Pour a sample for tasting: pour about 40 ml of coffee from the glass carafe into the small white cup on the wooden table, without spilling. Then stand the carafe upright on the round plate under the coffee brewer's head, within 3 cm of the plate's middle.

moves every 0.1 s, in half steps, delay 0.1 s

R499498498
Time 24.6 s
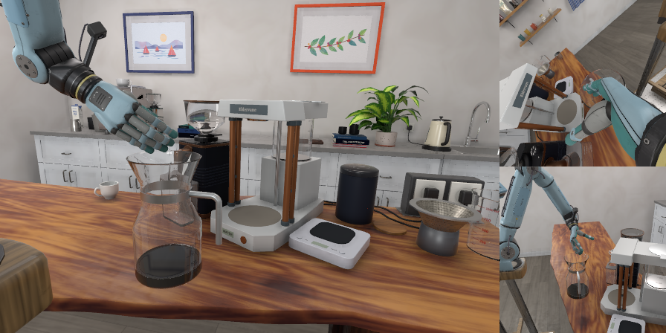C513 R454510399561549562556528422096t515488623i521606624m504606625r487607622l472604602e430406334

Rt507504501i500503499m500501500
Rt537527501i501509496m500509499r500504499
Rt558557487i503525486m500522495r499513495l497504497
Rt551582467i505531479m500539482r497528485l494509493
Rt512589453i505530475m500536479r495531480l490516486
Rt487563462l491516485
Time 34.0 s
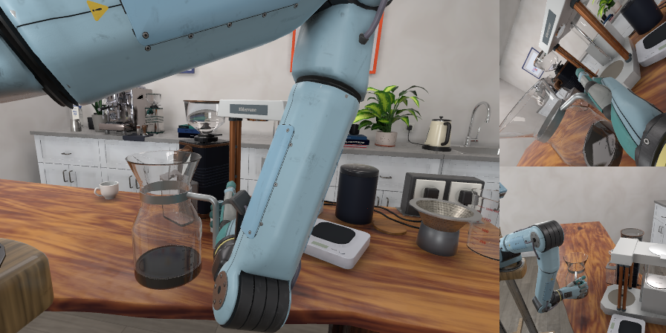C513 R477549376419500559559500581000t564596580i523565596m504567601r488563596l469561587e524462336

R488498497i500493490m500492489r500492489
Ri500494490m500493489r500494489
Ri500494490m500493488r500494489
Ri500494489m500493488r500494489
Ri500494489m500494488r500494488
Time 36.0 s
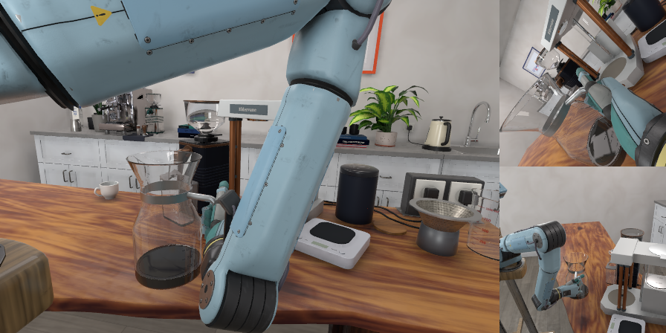C513 R475549376419499559559500581000t564597579i522548568m505549570r488546563l470556581e524462337

R498498501501498502500m500500497r500500498l500499499
R498496501504498505500i501500497m500500497r500500498l500499499
R500496503505498506500m500500497r500500498
R501494504506500508500i500500497m500500497r500500498l500499499
R502494506506500511500i500500497m500500497r500501498l500499499
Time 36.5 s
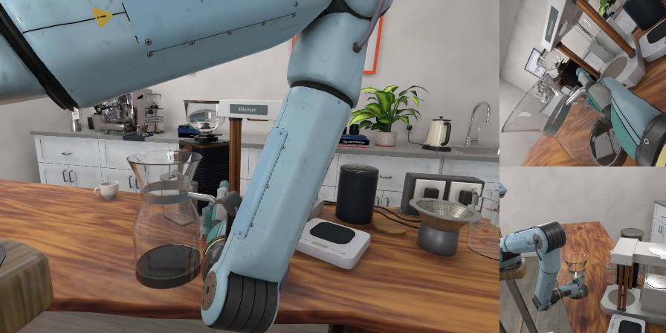C513 R475548377419496558558501581000t564596579i523547564m505548567r488546560l470554580e525464337

R502492506508498514500m500500497r500501498
R502492506510498515500i500501497m500500497l500499499
R502492506510498515500m500501497r500501498l500499499e516526488
R503492508510498515500m500500498r500500498e519524479
R503490508510498515500m500501500r499500500l500499498e522524473
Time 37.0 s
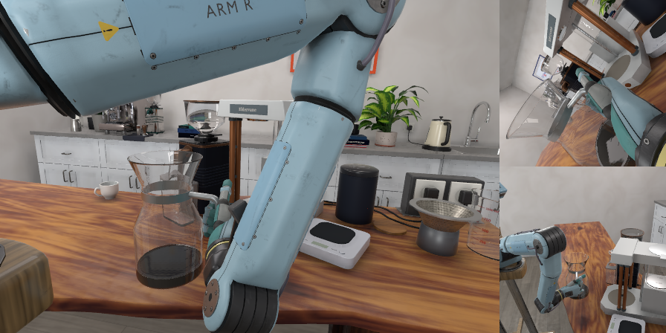C513 R475546378419485557558501582000t564596580i523547560m505547563r488546559l470553579e526467336

R502490506510498515500t499501500m500501499l500499498e521520475
R501492504507498512500t498501500r500500499e515518483
R498494504506500511500r500500499l500499498e511516491
R498494504505500509500i500501498m500501497r500501498
Rr500501498
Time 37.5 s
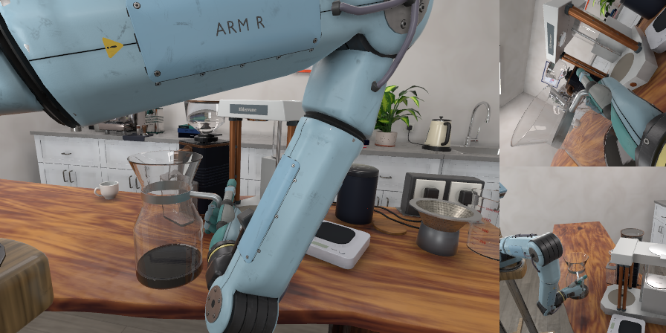C513 R476545379421473555557502582000t562597580i523547560m505547562r488546558l470551576e531472331

Rt499500500m500501497l501499499
Ri501501498m500501497r500501498
Rt499501499r500501498l500499499
Rt497501499i500501498m500501497l500499499
Ri500501497m500501497r500501498
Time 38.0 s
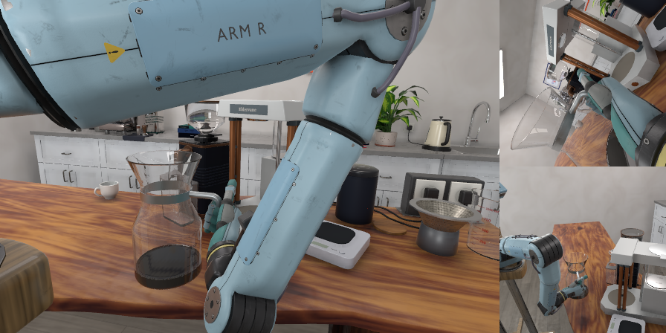C513 R476544380421472555557502582000t561597580i523547559m505546559r488545557l471551574e531473331

Rr500501498l500499499
R499494498t496502499m500501497l500499499
R499492498t496502499m500501497r500501498
R499488498i500501497r500501498l500499499
R497484500m500501497l500499499
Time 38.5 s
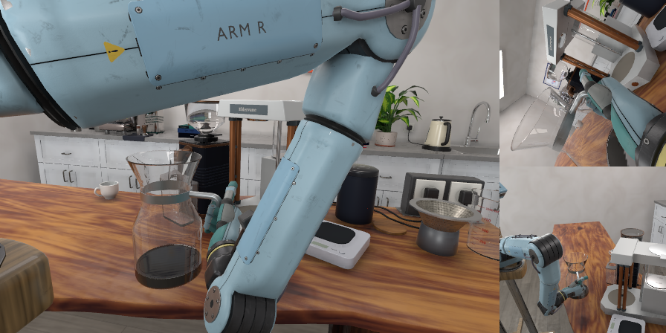C513 R476544380421472555557502582000t556599578i523547558m505545555r488545556l471549573e531472331

R497478500r500501498
R497472500r500501498l500499499
R499468498r500501498l500499499
R497464500r500501498
R496466498499500506500r499501498l500499499
